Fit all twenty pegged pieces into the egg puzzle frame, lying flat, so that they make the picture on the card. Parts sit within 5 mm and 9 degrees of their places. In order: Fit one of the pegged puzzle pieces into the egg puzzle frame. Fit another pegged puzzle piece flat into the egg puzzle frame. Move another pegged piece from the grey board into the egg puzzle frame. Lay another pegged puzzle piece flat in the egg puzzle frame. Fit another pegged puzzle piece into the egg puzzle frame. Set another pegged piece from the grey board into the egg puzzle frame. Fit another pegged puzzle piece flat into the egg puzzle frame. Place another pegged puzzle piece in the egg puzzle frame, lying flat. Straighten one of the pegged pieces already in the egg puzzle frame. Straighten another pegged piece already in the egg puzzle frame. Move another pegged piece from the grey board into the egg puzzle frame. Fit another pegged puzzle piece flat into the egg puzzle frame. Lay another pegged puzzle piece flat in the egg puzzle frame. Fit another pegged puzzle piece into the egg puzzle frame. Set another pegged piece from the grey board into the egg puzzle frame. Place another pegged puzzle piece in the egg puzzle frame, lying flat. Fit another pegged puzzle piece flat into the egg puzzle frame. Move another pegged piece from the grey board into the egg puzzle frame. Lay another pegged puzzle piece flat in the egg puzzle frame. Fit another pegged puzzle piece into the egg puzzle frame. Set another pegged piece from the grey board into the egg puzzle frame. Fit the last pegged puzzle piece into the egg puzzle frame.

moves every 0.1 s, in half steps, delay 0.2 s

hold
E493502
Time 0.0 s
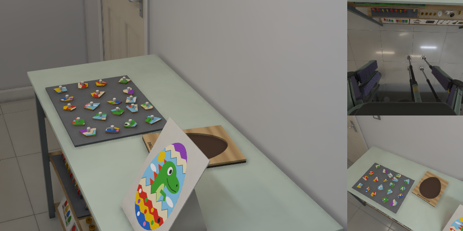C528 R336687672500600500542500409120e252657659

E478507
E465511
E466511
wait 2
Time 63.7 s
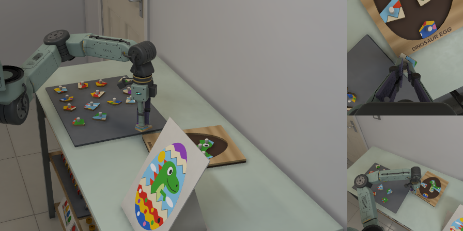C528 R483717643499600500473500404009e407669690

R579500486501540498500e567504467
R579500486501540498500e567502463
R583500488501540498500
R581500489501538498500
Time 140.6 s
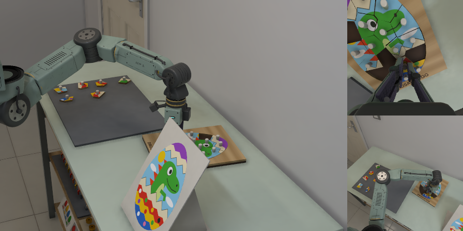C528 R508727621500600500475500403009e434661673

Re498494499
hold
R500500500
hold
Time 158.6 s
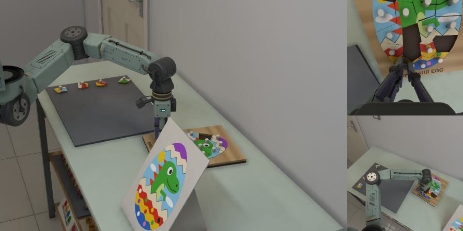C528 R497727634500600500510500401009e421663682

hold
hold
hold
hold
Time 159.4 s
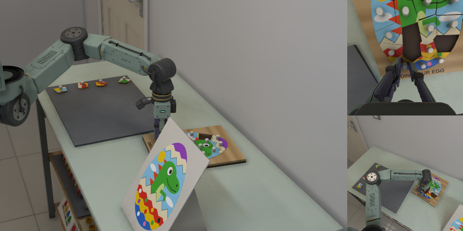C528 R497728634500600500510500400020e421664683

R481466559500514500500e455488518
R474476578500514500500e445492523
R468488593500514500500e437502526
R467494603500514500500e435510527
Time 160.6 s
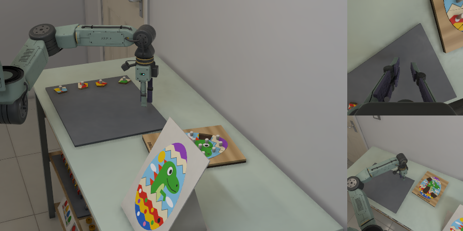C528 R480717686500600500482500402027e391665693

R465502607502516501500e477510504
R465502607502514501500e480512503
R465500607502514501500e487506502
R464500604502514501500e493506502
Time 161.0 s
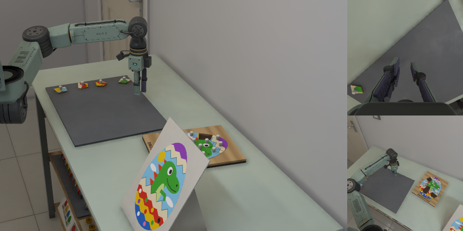C528 R473717708500600500471500404027e385667694

R466500605502514501500e502506501
R466500605500514500500e509504499
R466500605501516498500e517502500
R467500603503516499500
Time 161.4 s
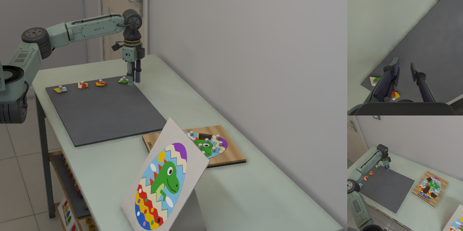C528 R466717727500600499463499407027e383669695

R468502599504514501500
R474506590502514501500
R479508575502514501500
R483512560503514499500
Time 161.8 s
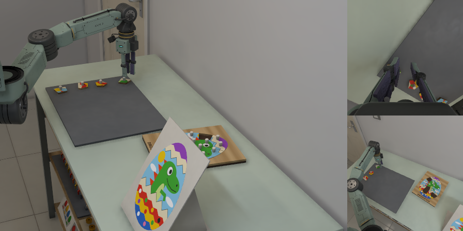C528 R459717749500600499453499412027e389670694

R490516539504512499500
R496520522502508501500
R500516511502504501500
R501510503
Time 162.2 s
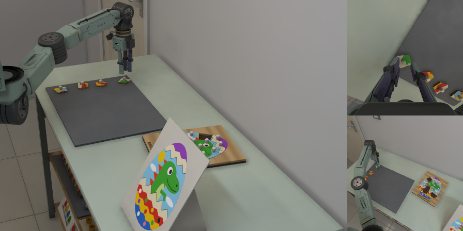C528 R455720762500600500445500417027e398672693

hold
hold
hold
R500500500
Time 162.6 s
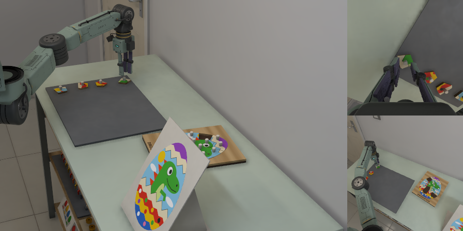C528 R455722763500600500444500417027e399674693

R500502500
R498514499
R496528499
R496532501
R500526500500500500473
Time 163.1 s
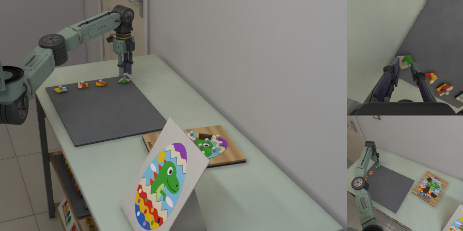C528 R455724763500600500444500417027e398674693

R500516500e497500501
R500510500
hold
hold
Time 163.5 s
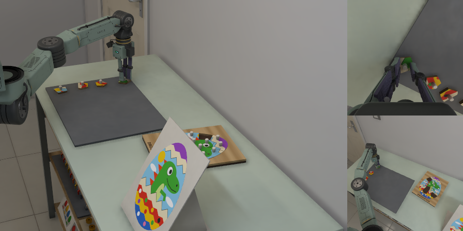C528 R454728763500600500444500417024e396676694

hold
hold
hold
R500482500
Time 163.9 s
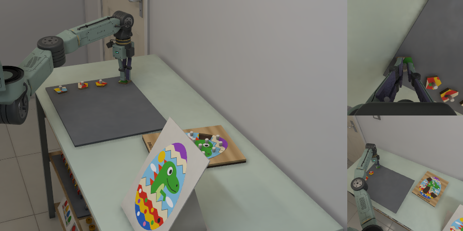C528 R454729763500600500444500417010e396676694

R501462498500498500500
R507452486500486500500
R513458469500472500500
R523468449500464500500
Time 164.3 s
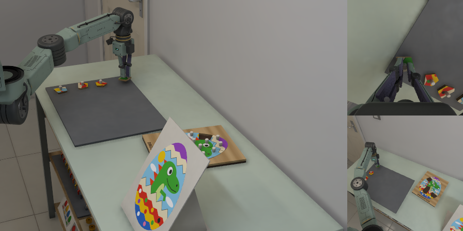C528 R455724762500600500445500416009e397674694

R531476433498460499500
R538486418498458499500e470484502
R544494409498458499500
R542498407497458501500
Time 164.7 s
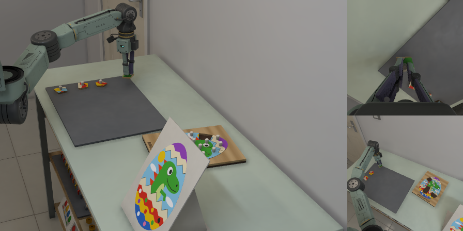C528 R460718751500600501468501405009e391671694

R544500409497460501500
R544502409498460499500e498494499
R545502406498460499500e503488497
R543500405498458499500e510490497
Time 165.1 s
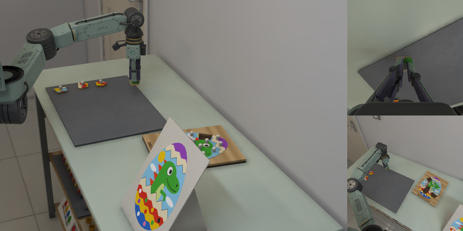C528 R469717732500600501497501400009e388669694

R544500408498458499500e518490496
R544500409498458499500e521490495
R544500408500458500500e530490494
R544500408500460500500e532490493
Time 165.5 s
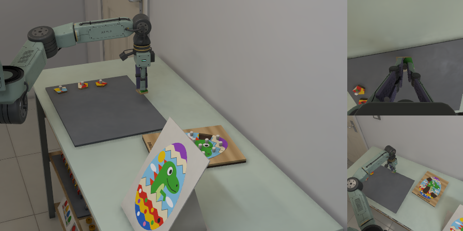C528 R477717713500600500526500404009e389667694

R542498409498460499500e531488492
R542500407498460499500e538490490
R544500408498458499500e543488488
R544500408500458500500e546488485
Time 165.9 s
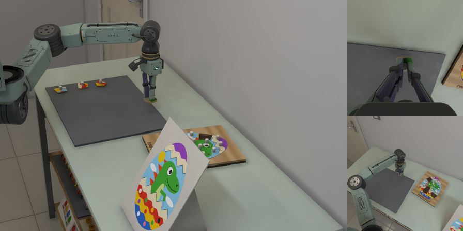C528 R486717694500600500553500415009e395665692

R541500411500460500500e547486483
R542500407500458500500e550488480
R544500409498460499500e553488477
R544500409498460499500e555486473
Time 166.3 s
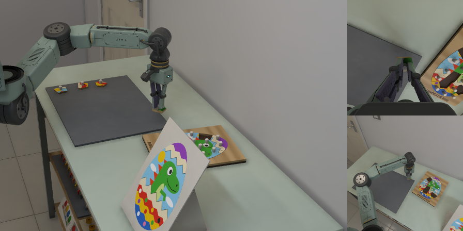C528 R495717675500600501575501434009e405662689

R544500408500458500500
R541498411500460500500
R541500411498460499500
R540502413498458499500e554488462
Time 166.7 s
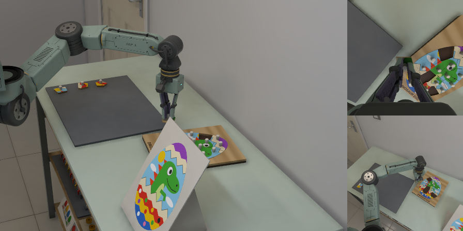C528 R504717656499600501591501459009e417659683

R537504422500458500500
R530506436501460498500
R524510451501462498500
R515514469500468500500
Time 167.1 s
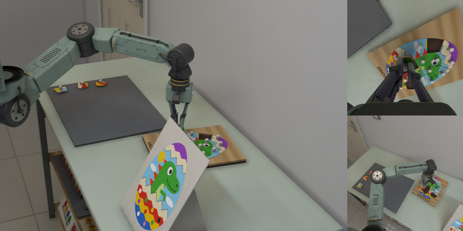C528 R512718638499600500599501487009e428657675

R509516480500478500500
R503514491
R501510498
R499506502498500499500
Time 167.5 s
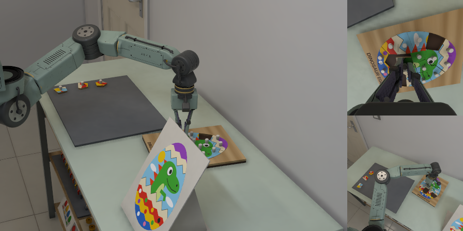C528 R515721632500600500600500507009e434658671

hold
hold
hold
hold
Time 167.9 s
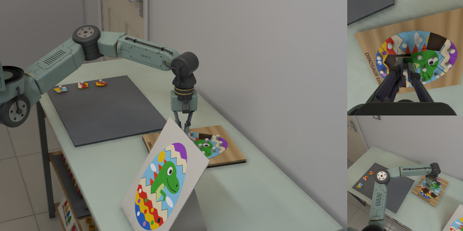C528 R515722632500600500600500507009e434659672

R500516500500494500500
R500530500500490500500e502504501
R500534500500492500500
R500524500
R500516500
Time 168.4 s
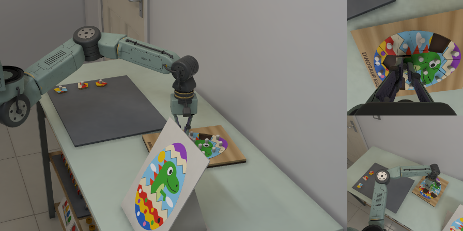C528 R515726632500600500599500512009e434659672

R500512500500500500511
hold
R500502500
hold
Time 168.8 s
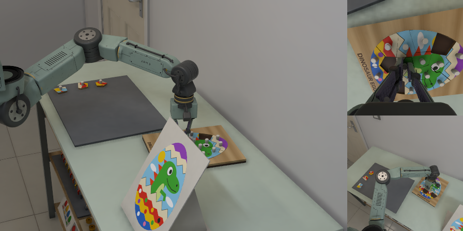C528 R515729632500600500599500512011e434661672

hold
hold
R500480500
R499460504500500500507
R490452516
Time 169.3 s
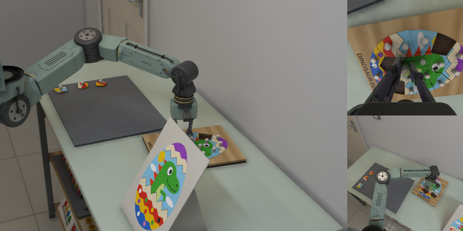C528 R515729632500600500599500512020e434661672

R478456530500498500500
R464466551e459502532
R454474568500498500500e444512543
R442488583e430508547
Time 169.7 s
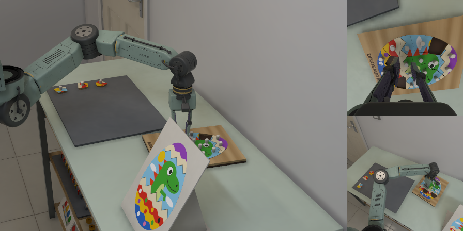C528 R514722634500600500599500512027e431657674

R437494590500498500500e423496542
R437498592
R436500594501498503500
R434502595501498503500
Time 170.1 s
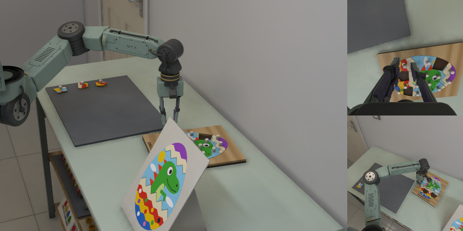C528 R504717649501600500599499514027e417658683

R436500594e421502524
R437500592500498500500e423500519
R436500594e424500515
R436500594499498502500
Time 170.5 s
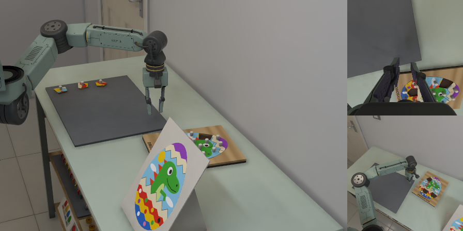C528 R489717670500600500599500515027e400660690

R436500594499496502500
R434500593e436508507
R434500593e439504503
R437500592502498501500e446504502
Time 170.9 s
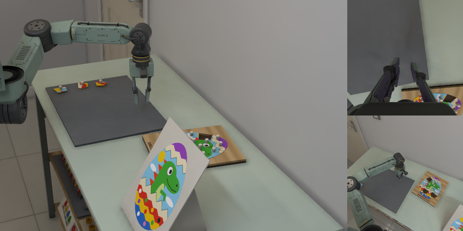C528 R476717690500600499599500517027e385661692

R439500591e449510501
R437500592e456508499
R436500594500498500500e460508498
R434500593e467500497
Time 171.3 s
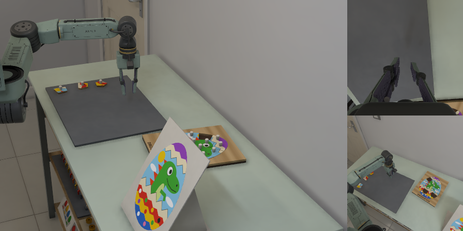C528 R462717709500600500598500518027e374663693

R437500590502498501500e474494495
R436500594502498501500e482498498
R437500590502498501500e487504500
R438504588e491508501
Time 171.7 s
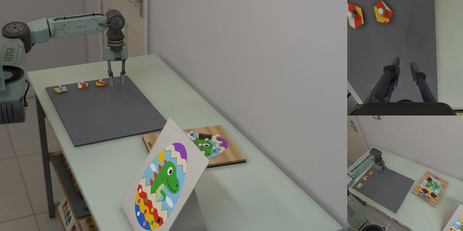C528 R449717728500600499598500519027e366663692

R445506580502498501500e496508501
R455510566
R467514550500498500500
R480516531
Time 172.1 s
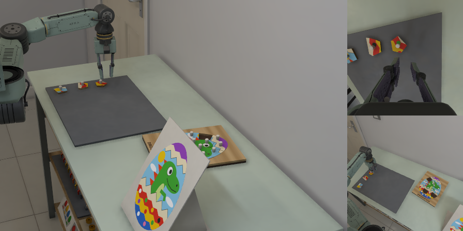C528 R436717746500600500598500521027e364665693

R489518517502498501500
R495516507
R499510504
R500504500
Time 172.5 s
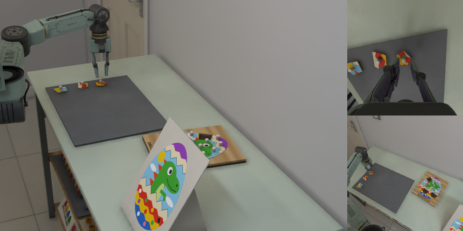C528 R431721754500600499598500522027e365667693

hold
hold
hold
R500514500
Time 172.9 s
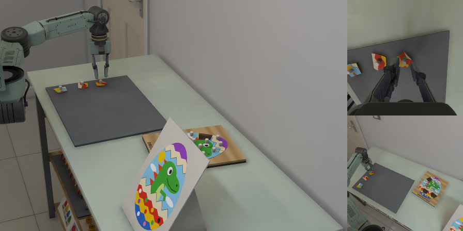C528 R431722754500600500598500522027e365668693

R498528499
R496534499
R498526499500500500472
R500516500
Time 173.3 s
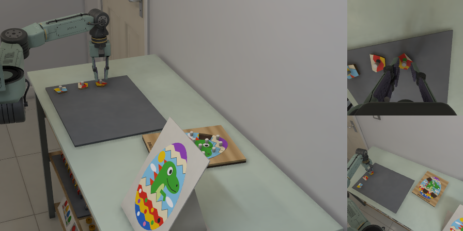C528 R431726754500600500598500522027e364670694

R500508500
hold
hold
hold
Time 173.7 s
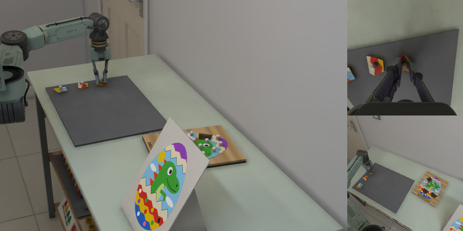C528 R431729754500600500598500522013e363672694

hold
hold
R500482500e501482496
R503464499
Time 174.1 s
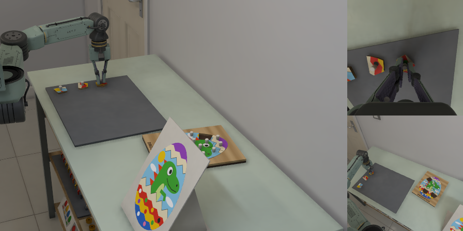C528 R431729754500600500598500522009e363672694

R509452486500506500500
R520456469500510500500
R532466448500514500500
R540476430498514499500
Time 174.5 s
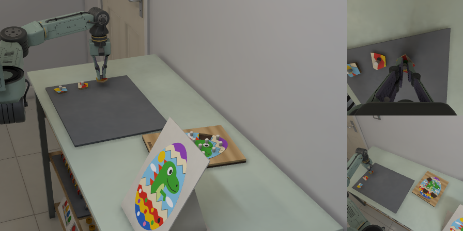C528 R432722752500600500598500520009e364668693

R550488416498514499500e497486497
R554494411499514502500e505486498
R558498406499516502500e511486498
R558500406498514499500e515488499
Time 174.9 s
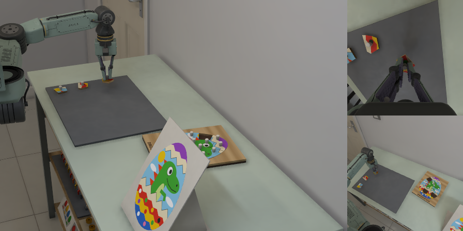C528 R441717737500600500600500510009e362665692

R557500408498514499500
R557498408498514499500
R558500404498514499500e531496503
R558500404498514499500e535492502
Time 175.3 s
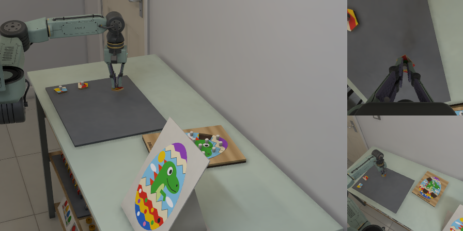C528 R452717718500600501600500499009e365662692

R557500408500514500500e544490501
R557500408498516499500e549494501
R558500406498516499500e551496499
R556500405498514499500e558494498
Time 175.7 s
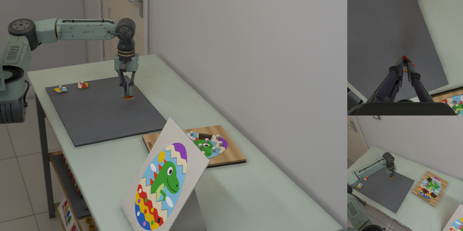C528 R464717698500600501599500489009e373660692

R556500405500514500500e561494497
R558500406500514500500e567494492
R557500408500514500500e570496489
R558500406498514499500e573496486
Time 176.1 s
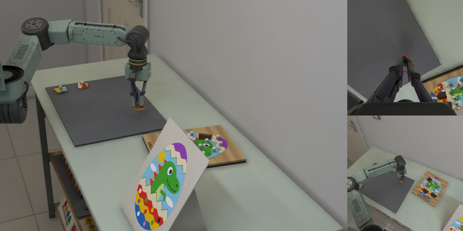C528 R476717679500600500598500478009e385659692

R558500404498516499500e576496483
R557500408501514498500e576498479
R558500406501514498500e580500474
R556500405500516500500e579500469
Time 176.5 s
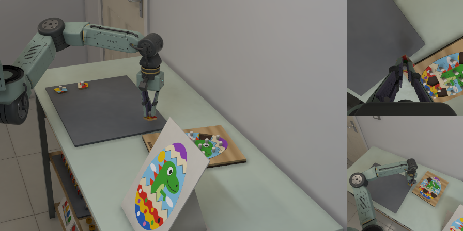C528 R488717659499600500595501468009e401658689

R553502413498516499500e574500467
R548504422498514499500
R538506435500514500500
R532510448501514498500
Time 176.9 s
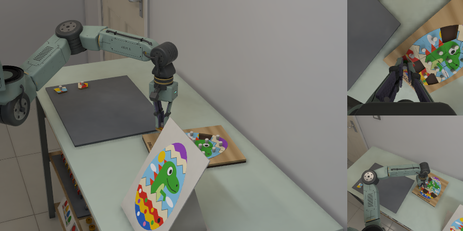C528 R499717640500600500591500458009e417658682

R520514467499510497500
R511516481498508499500
R505514493
R501512496
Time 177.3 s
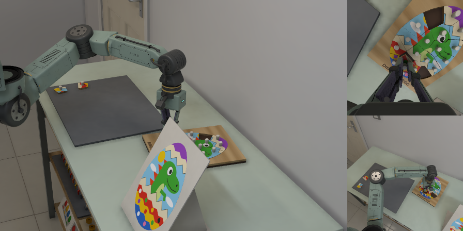C528 R505720631500600500587500451009e427660677

hold
hold
hold
R501516503500498500500
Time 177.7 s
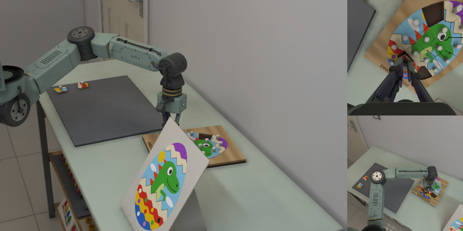C528 R505722630500600500586500450009e428661677

R501530503500496500500e499506502
R499534502
R500522500
R500516500
R500512500500500500511
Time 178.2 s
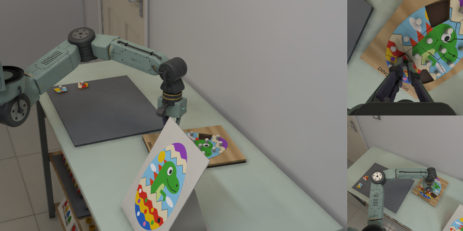C528 R505726630500600500587500451009e428662678

R500508500
R500502500
hold
hold
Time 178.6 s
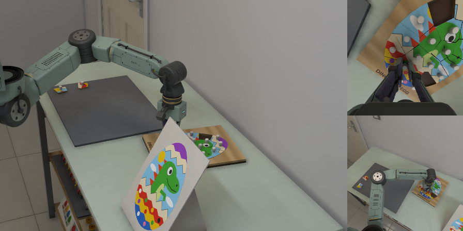C528 R505729630500600500587500451015e428664678

hold
R500480500
R499462502500498500507
R488452515501496498500
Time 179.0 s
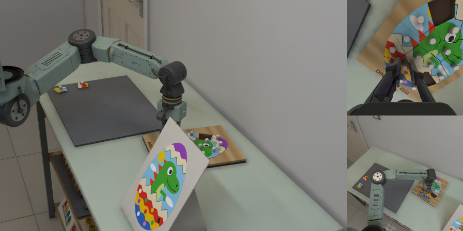C528 R505729630500600500587500451020e428664678

R476456532500494500500
R461466550500494500500e449478524
R449476564500492500500e431478530
R438486577500492500500
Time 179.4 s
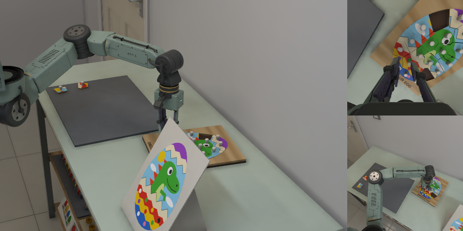C528 R502720635500600500589500454027e425660679

R433494586499492502500
R430500592499492502500e409504533
R429500589499492502500e409502527
R429500591502492501500e407502522
